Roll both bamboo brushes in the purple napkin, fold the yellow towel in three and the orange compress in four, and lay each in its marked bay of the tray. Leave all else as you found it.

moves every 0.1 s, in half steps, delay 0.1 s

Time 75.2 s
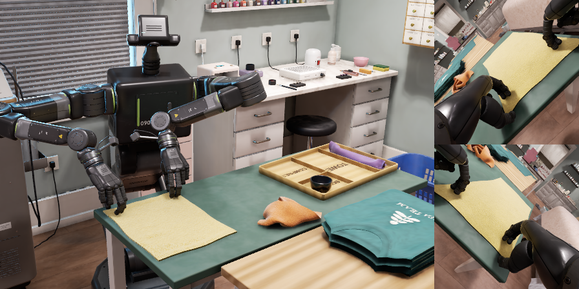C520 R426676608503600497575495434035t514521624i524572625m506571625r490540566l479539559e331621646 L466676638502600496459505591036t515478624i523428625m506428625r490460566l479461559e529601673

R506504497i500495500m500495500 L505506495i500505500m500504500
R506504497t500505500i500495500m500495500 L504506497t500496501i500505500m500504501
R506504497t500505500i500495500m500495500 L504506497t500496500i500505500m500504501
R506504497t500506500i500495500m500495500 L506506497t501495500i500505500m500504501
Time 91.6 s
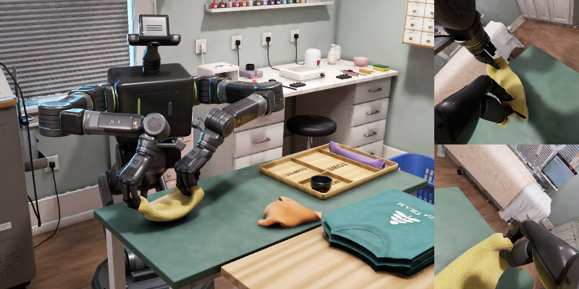C520 R449661582500600500444500417002t516535624i524553626m506552626r490543556l478542551e385611620 L481661606500600500581500558002t514468625i524451625m506451625r490457556l478458551e546609682

R541438490500482500500e531456504 L527438513500482500500
R566458485500468500500e544474504 L540458519500468500500
R584478480498460500500m498477486 L551480521500460500500
R593486478498458500500 L555486520500458500500
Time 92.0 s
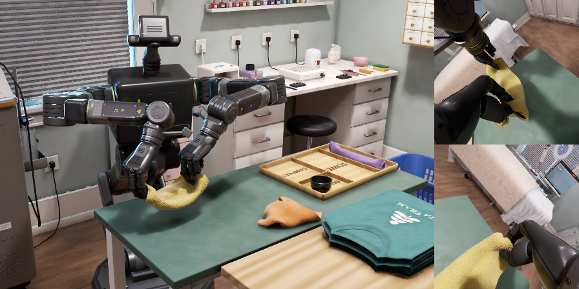C520 R455652581500600501452501412002t516535624i524553626m506552626r490543556l478542551e390603621 L485652607500600500575500566002t514468625i524451625m507451626r490457556l478458551e549603686

R596490479498458500500 L553490520500458500500
R598488481498458500500 L551488519500458500500
R599486483498458498500 L548486517500458498500t508452474e517466533
R601486484500458498500 L548486515500458498500e512464532
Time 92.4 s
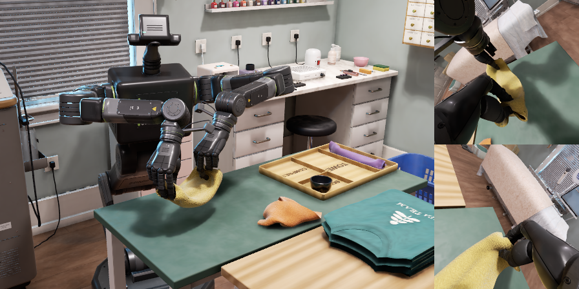C520 R473650577499600500477500403002t518535625i524553626m506551626r490543556l478542551e402603621 L495650611500600500554500584002t513467625i524452625m507450626r490457556l478458551e554597694

R599486487500458498500 L547486513500460498500e510466531
R601486486498458498500 L545486510500460500500
R600488489498458498500 L545486510500458500500
R596490491498460498500 L540490508502460500500
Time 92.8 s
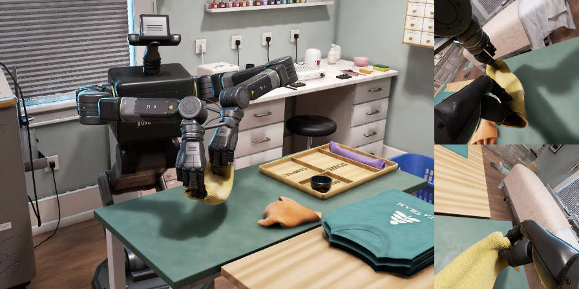C520 R492647575500600501504501400002t519535625i524553626m506550626r490543556l478542551e415603624 L504647613500600499530500595001t511467625i524452625m507450626r490457556l478458551e557591701

R564492494498472498500 L525492505502474500500
R528494497i493476488
L498498502500498498500
hold
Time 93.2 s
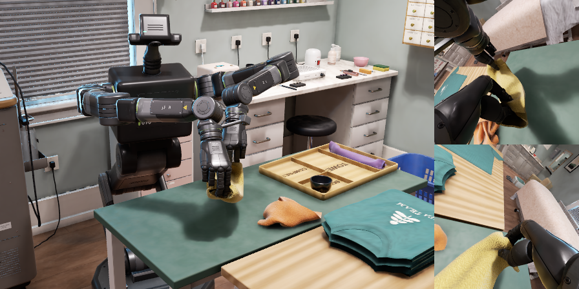C520 R506646574499600501523501403001t519535625i524553626m506549625r490543556l478542551e426605628 L511646614500600500512500599001t511467625i524453625m507450626r490457556l478458551e557588703

Rt502545474 L496498503
Rm498479486
hold
B500500501
B500501504
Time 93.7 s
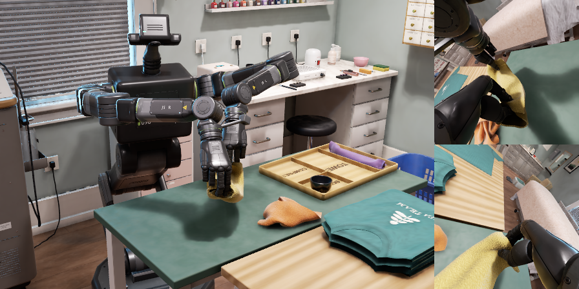C520 R506646574500600500523500403001t519534625i524552626m506549626r490543556l478542551e426605628 L511646614500600499511501599001t510467625i524453625m507450626r490457556l478458551e557588703

Rt502546474 B501501507
B501502510
B501502512
B501503514
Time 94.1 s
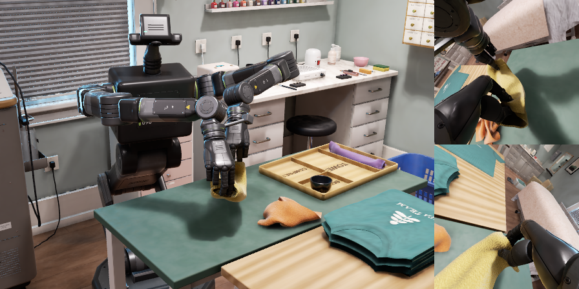C520 R509646575500600500524500403001t520534625i525552626m506549626r490543556l478542551e429605628 L513646615500600499510501600001t510467625i524453625m507450626r490457556l478458551e558588705

B501503515
B501503516
B501503517
Rt502546474 B502504518
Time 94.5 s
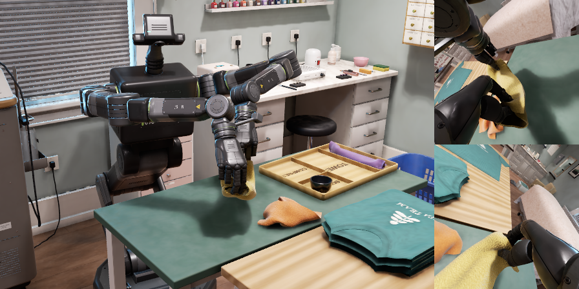C520 R517646578500600500528500404001t520534625i525552626m506549626r490543556l478542551e434605628 L519646618500600499505501600001t510467625i524453625m507450626r490457556l478458551e561588710

B502504518
B501503517
B501503516
Ri492476488 B501503515
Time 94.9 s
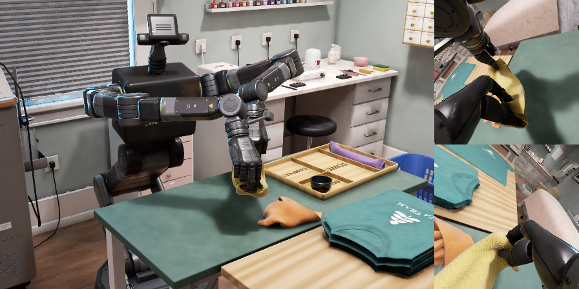C520 R527646582500600500533500406001t520534625i525552626m506548625r490543556l478542551e441605628 L527646622500600499500501600001t510467625i524453625m507450626r490457556l478458551e564588717

B501502513
B501502511
R496498499 B501502508
B501501505
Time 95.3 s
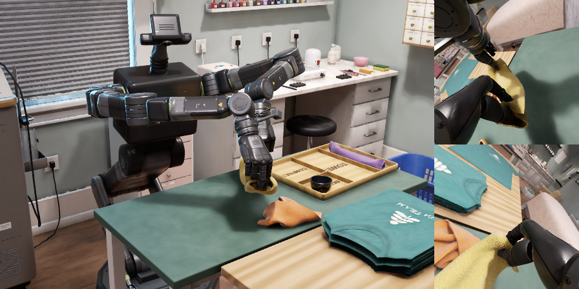C520 R533646586500600500537500407001t520534625i525552626m506548625r490543556l478542551e447605628 L532646626500600499497501600001t510467625i524453625m507450626r490457556l478458551e565588722

hold
B500500501
hold
B500500502
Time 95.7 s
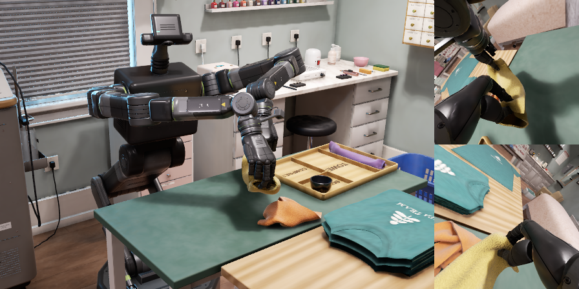C520 R535646586500600500538500407001t520534625i525552626m506548625r490543556l478542551e448605628 L534646627500600500496501600001t510467625i524453625m507450626r490457556l478458551e566588723

hold
B500501503
B500501503
B500501504
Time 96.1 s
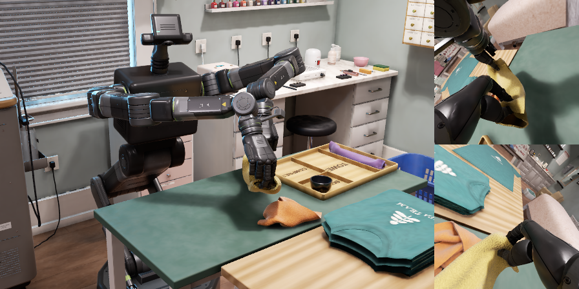C520 R536646587500600500538500407001t520534625i525552626m506548625r490543556l478542551e449605628 L534646627501600500495501600001t510467625i524453625m507450626r490457556l478458551e566588723

B500501504
B501501505
B501501506
B501501506
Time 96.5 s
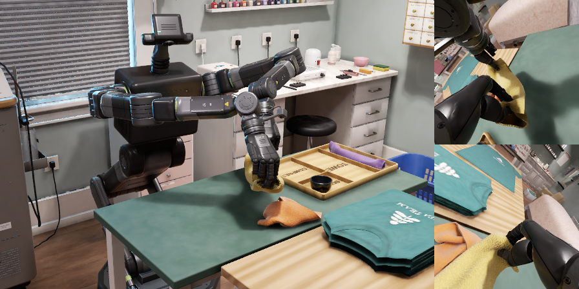C520 R538646588500600500539500408001t520534625i525552626m506548625r490543556l478542551e450605628 L536646629501600499494501600001t510467625i524453625m507450626r490457556l478458551e567588725

B500501507
B500501507
B500501508
B501502508
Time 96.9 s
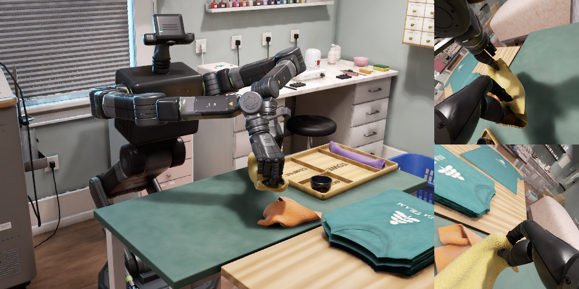C520 R541646590500600500541500409001t520534625i525552626m506548625r490543556l478542551e453605629 L539646631501600500492500600001t510467625i524453625m507450626r490457556l478458551e567588728

B501502508
B501502508
B501501509
B501502509
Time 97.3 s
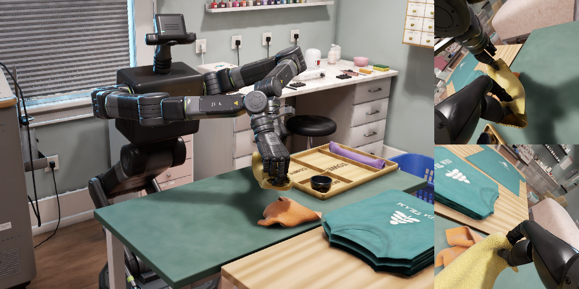C520 R546646593500600500543500410001t520534625i525552626m506547625r490543556l478542551e456605629 L542646633501600500490501599001t509467625i524453625m507449626r490457556l478458551e568588731

B500502509
B500502509
B501501510
B501502510
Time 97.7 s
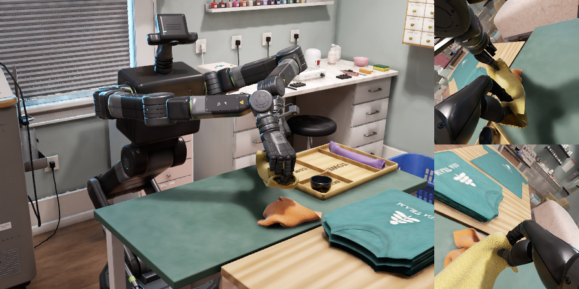C520 R550646596500600500545500411001t521534625i525552626m506547625r490543556l478542551e460605630 L545646636501600500487501599000t509467625i524453625m507449626r490457556l478458551e569588734

B501502509
B501502509
B501502509
B501502510
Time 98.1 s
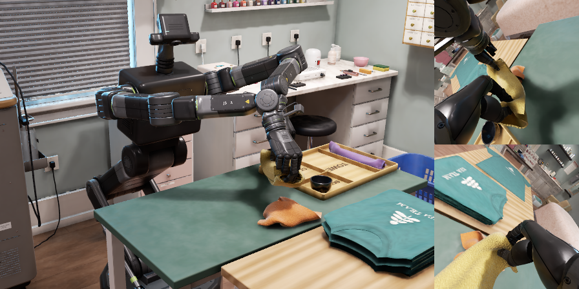C520 R555646599500600500548500412001t521534625i525552626m506547625r490543556l478542551e463605630 L549646639501600500484501599000t509467625i524454624m507449626r490457556l478458551e570588738

B500501509
B500501509
B501502509
B501502509
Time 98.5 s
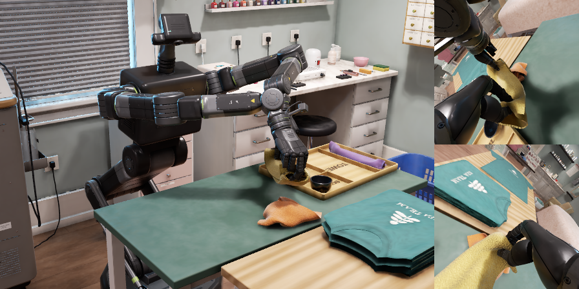C520 R559646602500600500550500413000t521534625i525552626m506547625r490543556l478542551e467605631 L552646642501600500482501598000t509467625i524454624m507449626r490457556l478458551e571588741

B501502508
B500501507
B501501507
B501501507
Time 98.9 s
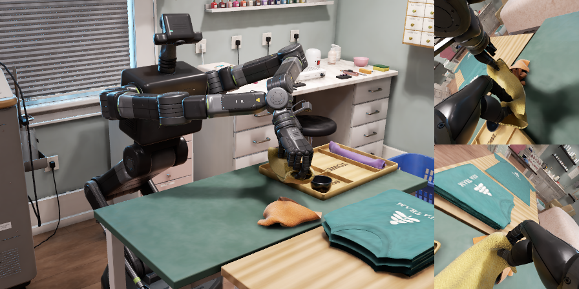C520 R563646605500600500552500415000t521534625i525552626m506547625r490543556l478542551e470605632 L555646644501600500480501598000t509467625i524454624m507449626r490457556l478458551e571588744

B501502507
B500501506
B500501505
B500501505
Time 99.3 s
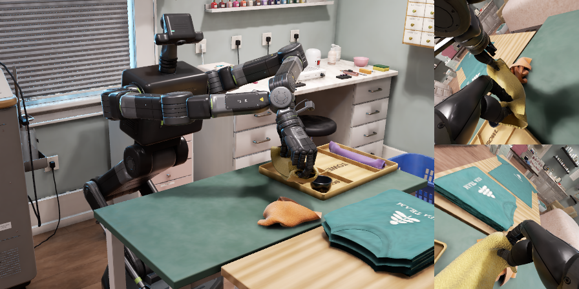C520 R566646607500600500554500416000t521534625i525552626m506547625r490543556l478542551e473605632 L557646647501600500478501597000t509467625i524454624m507449626r490457556l478458551e572588747

B500501505
B500501504
B501500503
B501500502
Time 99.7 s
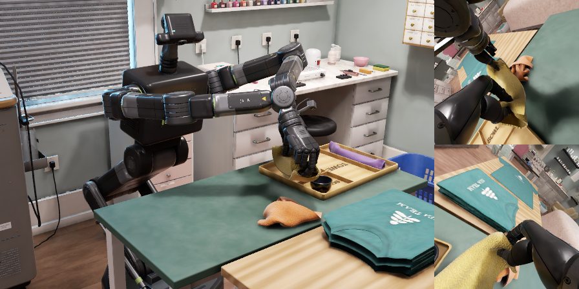C520 R568646609500600500555500416000t521534625i525552626m506547625r490543556l478542551e474605633 L559646648501600500476501597000t509467625i524454624m507449626r490457556l478458551e572588749

hold
B500501501
hold
B500501507
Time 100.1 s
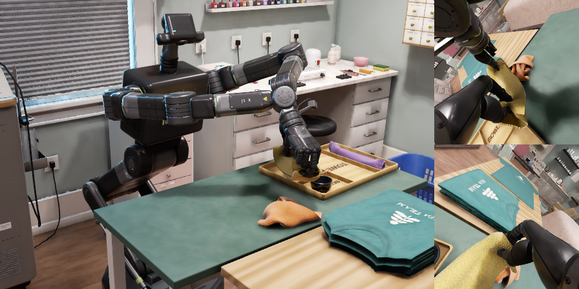C520 R569646609500600500555500417000t521534625i525552626m506547625r490543556l478542551e475605633 L559646649501600500476500597000t509467625i524454624m507449626r490457556l478458551e572588749

B501503520
B503507537
B504510552
B505513563
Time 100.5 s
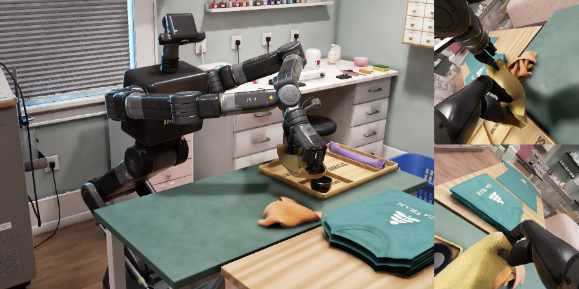C520 R576646616500600500559500419000t521534625i525552626m506547625r490543556l478542551e482605635 L564646655501600500471500596000t508467624i524454624m507449626r490457556l478458551e573588756

B505514571
B505515574
B505514574
B504513567
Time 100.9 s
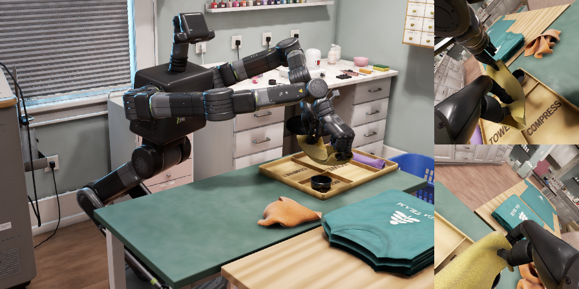C520 R603646646500600500574500433000t522534625i525552626m506546625r490543556l478542551e507605646 L585646682501600500453500588000t507467624i523455624m507449626r490457556l478458551e572588783

B504511557
B503509545
B502505529
hold
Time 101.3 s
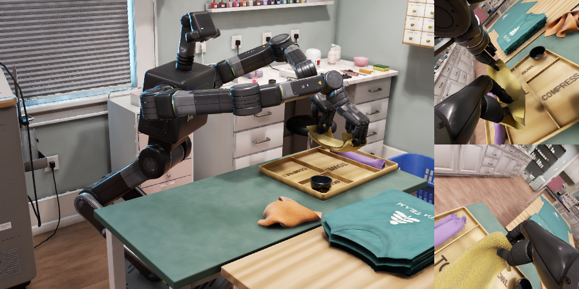C520 R621646676500600500584500446000t522534625i525552626m506546624r490543556l478542551e526605660 L597646708501600500439501579000t506467624i523455624m507449626r490457556l478458551e568588805

hold
hold
hold
hold
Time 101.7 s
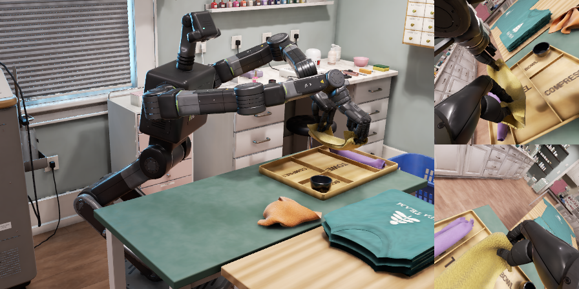C520 R622646679500600500585500448000t522534625i525552626m506546624r490543556l478542551e528605661 L597646711501600500437501578000t506467624i523455624m507449626r490457556l478458551e567588807

hold
hold
hold
R496532501500500500500 L498532500500500500500
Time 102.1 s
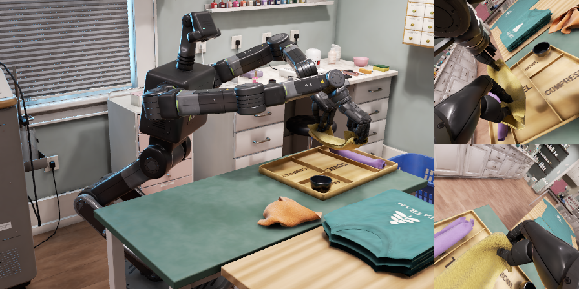C520 R622646680500600500585500448000t522534625i525552626m506546624r490543556l478542551e528605661 L597646711501600500437501578000t506467624i523455624m507449626r490457556l478458551e567588808

R499566504 L499566504
R499594506 L499594506
R501590506 L499592506e513538495
R499576504 L497578505
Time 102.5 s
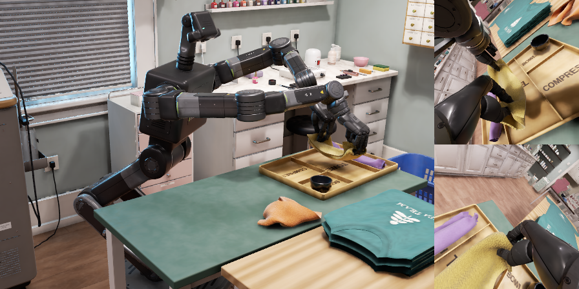C520 R623658681499600500585501448000t522534625i525552626m506546624r490543556l478542551e528611661 L598658712501600500437501578000t506467624i523455624m507449626r490457556l478458551e568593808

R496562503 L496564501
R494550503 L495552497
R494542503e500518502 L497544496
R496526501 L497528496
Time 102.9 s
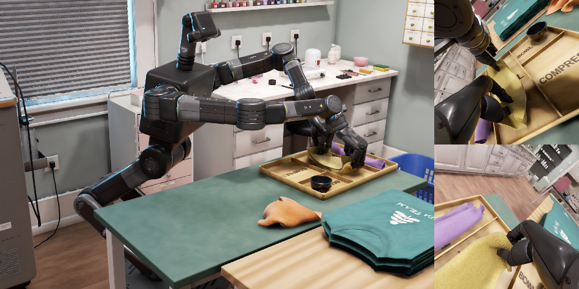C520 R622670682500600500585500448000t522534625i525552626m506546624r490543556l478542551e529618661 L598670713501600500437501578000t506467624i523456624m507449626r490457556l478458551e570598807

hold
hold
hold
hold
R500502498t499542478i493480490m498486489r500500501 L496500501t514457478i494514492m497521487r500500501l500500501
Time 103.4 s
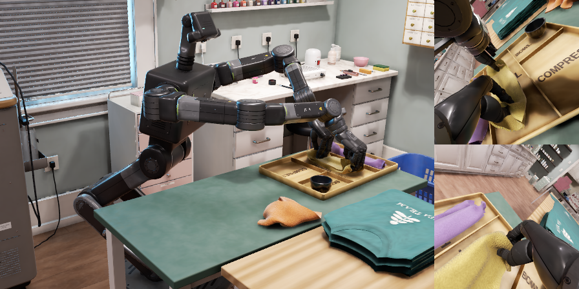C520 R622672682500600500585500447000t522534625i525552626m506546624r490543556l478542551e529618661 L598672712501600500437501578000t506467624i523456624m507449626r490457556l478458551e571601806

Rt496521491i497497497m500503497r500499502l501499503 Lt511476491i499499499m498505494r500501504l501502502
R500502498t493494499i500517501m501522501r500499505l501498507 L494498503t509500499i502480503m499487499r500502508l501502505
R499500496t493483500i500520499m500526501r500498505l500498505 Lt509510500i501479502m500482499r500501505l501502507
R501500496t493479500i499520498m500525500 L496498503t509514501i500479500m500484500
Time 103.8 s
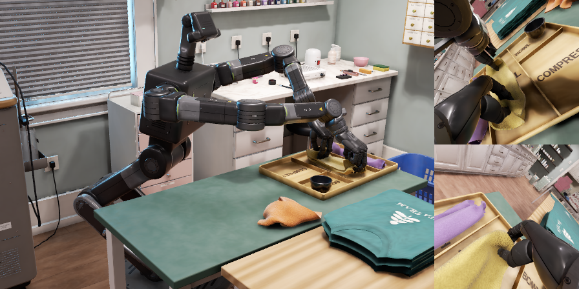C520 R623673681500600500585500447012t519534624i524562627m506560625r490542560l479540556e529619661 L598673713501600500437501578009t511466623i524443626m506440625r490459562l479461555e571601806

R499498496t496482500i499511499m500512500r500500502l500500502 L496498503t504512500i498484498m500487499r500500502l500500503
R500498498t497488499i499503500m500503500r500500502 L494498503t501504500i498488498l500500502
R499492496r500500502 L494492503t499500500m500495500r500500502
R501468496m500498500r500500502l501500501 L493466503t499494500i500496500r500501502e494482503
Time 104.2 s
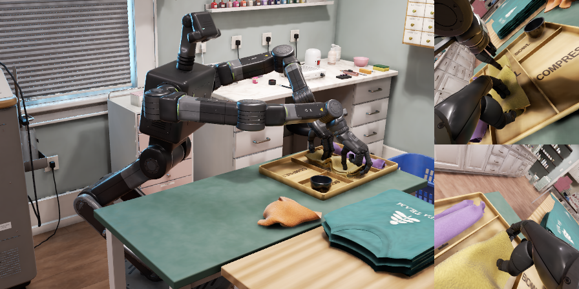C520 R623673681500600500585500448048t514513623i523576625m506577625r490541563l478540558e529619661 L597673713501600500437501578039t516478624i523424624m506426624r490459564l479461559e571601807

R500440492500498498500t501509500i500497500m500498500r500499502 L494436503t501478495i500509500m500508499r500501500l500499498e490468510
R497422493500488498500t503524498i500492499m500493498r500500499l500500499 L510414498500504498500t503465487i500519498m500517495r500500497l501500497e489460504
R486426492500476500500t504536492i499486497m500487496r500500497l500500497 L533418492500508498500t504464482i499522495m499520493l501500497
R474442491500458498500t500496501i500503500m500502501r500500501l500500501 L569438476498516498500t498520506i501497502m500496503r500500502l500500502
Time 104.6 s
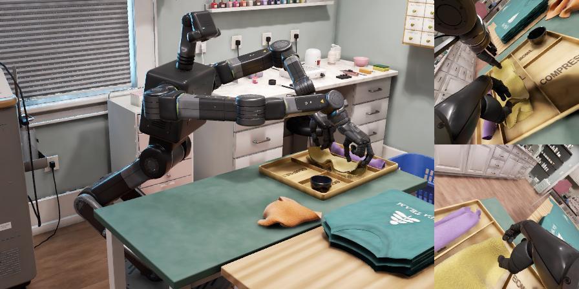C520 R623663680500600500587500452027t515528622i523570625m506571624r490541564l479540558e528614660 L598661714501600500438501579000t518450616i523437623m506437621r490460563l479461557e569596809

R461456489502442498500l500500502 L595460465498520498500t497531511r500500502l500500502
R451474489502430498500t499481504 L612482458498524498500r500500502
R451484491502428498500 L614490457498524498500r500500501l500500501
R451492491501432496500e457516435 L607496463497522496500e518554413
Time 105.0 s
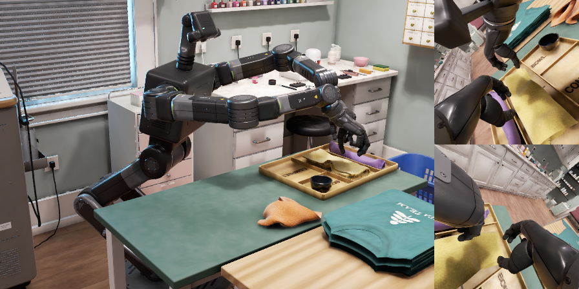C520 R617655678501600500599499487040t515520624i523575625m506575625r490541565l478540559e522612647 L616654707501600498449502586030t515475624i524430625m506430625r490460565l479461559e571598802

R452496493502438498500 L599496466497520496500e507548401
R449496492502438498500 L572496474497516496500
R446498492500434498500 L540498486
R454498493500444498500
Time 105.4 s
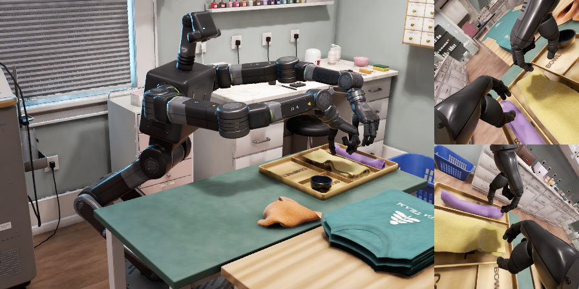C520 R608655676503600501596497528041t515519624i523575625m506575625r490541566l478540559e514615635 L634654701501600496460504592032t515477624i524430625m506430625r490460566l479461560e573607786

R471498498502466498500
R490498502502488500500
hold
hold
